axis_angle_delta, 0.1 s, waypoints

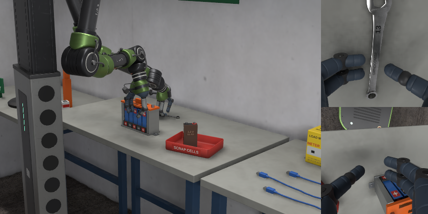R 250 -121 141, -8 29 -96, -25 92 30, 30, tips 0 -24 145, 12 23 147, -12 23 146. L 568 159 11, 18 9 -98, 87 45 20, 26, tips 0 22 129, 12 -21 130, -12 -21 131. Base. Camera -619 -1836 708, 48 83 -27, 87 -50 0

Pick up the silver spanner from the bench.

right position: -0.1 0.0 0.0; gripper: 3.0; thumb: 0.0 0.0 0.0; index: 0.0 0.0 0.0; middle: 0.0 0.0 0.0
left position: 0.0 0.0 -0.4; gripper: 2.6; thumb: 0.0 0.0 0.0; index: 0.0 0.0 0.0; middle: 0.0 0.0 0.0
base: 0.0 0.0 0.0
